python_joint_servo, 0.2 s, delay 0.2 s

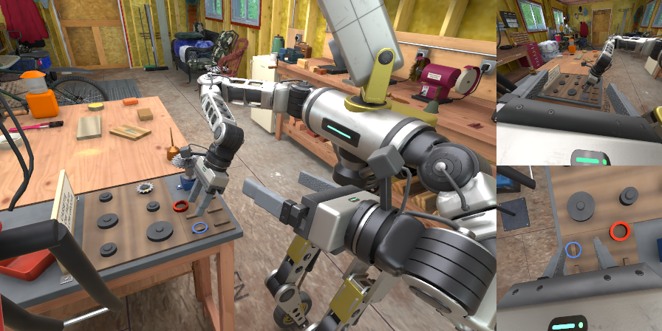R joints 92 49 -101 130 -124 79 86, 420 -157 75, 47 -1 -88, 0 -100 1, 52. L joints 24 55 3 124 -54 59 -50, 375 155 325, 23 -97 -7, -94 -20 -27, 110. Torso joints 412. Base. Camera 573 421 549, -41 -76 -51, -89 46 2
right.servo_j([1.607, 0.855, -1.763, 2.273, -2.157, 1.385, 1.505])
right.gripper.move(0.052)
left.servo_j([0.424, 0.956, 0.059, 2.165, -0.947, 1.037, -0.881])
left.gripper.move(0.110)
torso.move(0.412)
base.move(0.000, 0.000, 0.000)

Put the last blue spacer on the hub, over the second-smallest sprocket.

right.servo_j([1.554, 0.838, -1.812, 2.221, -2.214, 1.218, 1.307])
left.servo_j([0.427, 0.956, 0.059, 2.164, -0.946, 1.037, -0.880])
torso.move(0.411)
